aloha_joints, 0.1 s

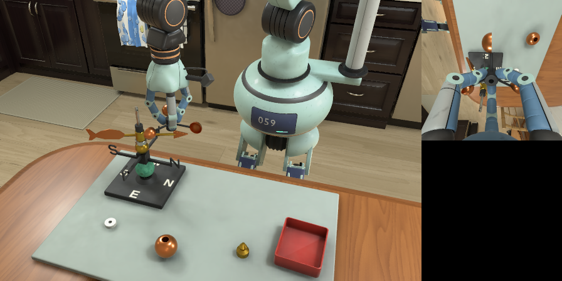R joints 23 17 104 4 51 3, 423 -181 258, 1 0 -100, 88 -47 1, 18, tips 0 -18 146, 14 8 146, -15 9 146. Torso joints 275. Base. Camera 1069 143 720, -76 -27 -59, -33 94 -1
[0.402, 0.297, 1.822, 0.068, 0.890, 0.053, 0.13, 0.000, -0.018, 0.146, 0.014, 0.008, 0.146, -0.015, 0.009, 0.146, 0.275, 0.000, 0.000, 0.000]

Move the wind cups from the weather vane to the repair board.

[0.310, 0.337, 1.867, 0.059, 0.801, 0.140, 0.02, 0.000, -0.010, 0.142, 0.005, 0.001, 0.141, -0.006, 0.003, 0.141, 0.275, 0.000, 0.000, 0.000]
